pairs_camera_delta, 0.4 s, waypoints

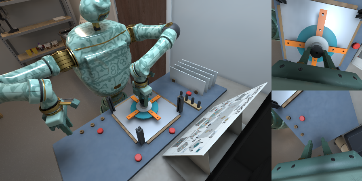R -276 158 574, 14 75 65, 31 59 -75, 30. L 42 62 759, 12 76 64, 55 49 -68, 40. Base. Camera 1452, -13 -75 -65

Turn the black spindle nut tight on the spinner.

R: position x=+0 y=-1 z=+0 | L: position x=+0 y=+0 z=+1 rotation rx=+7.2 ry=+41.4 rz=+34.9 grip=-40 | base forward=+0 left=+0 turn_left=+0.0
